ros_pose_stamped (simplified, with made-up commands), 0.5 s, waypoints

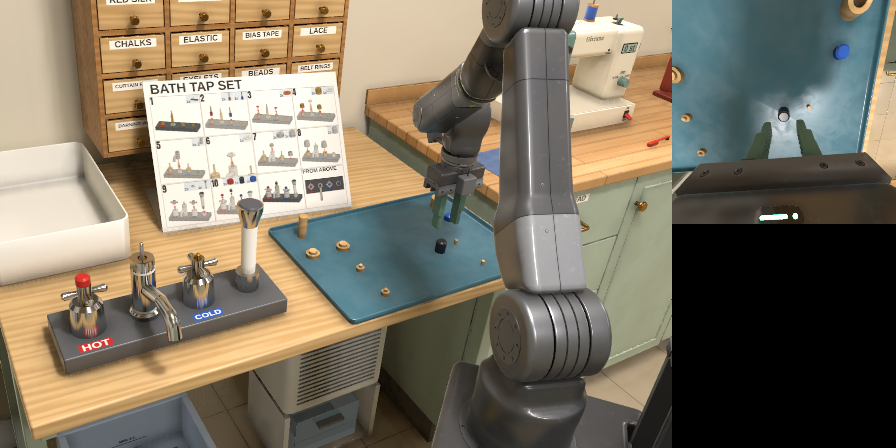R 253 -465 80, 0 0 -100, -66 -75 0, 35. Camera 158 769 760, 22 -83 -51, -95 -30 9
pose: {position: {x: 0.2530, y: -0.4654, z: 0.0798}, orientation: {x: 0.935, y: -0.354, z: -0.001, w: 0.000}}
gripper: {position: 0.0349}

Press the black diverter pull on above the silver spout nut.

pose: {position: {x: 0.2531, y: -0.4646, z: 0.0506}, orientation: {x: 0.935, y: -0.354, z: -0.001, w: 0.001}}
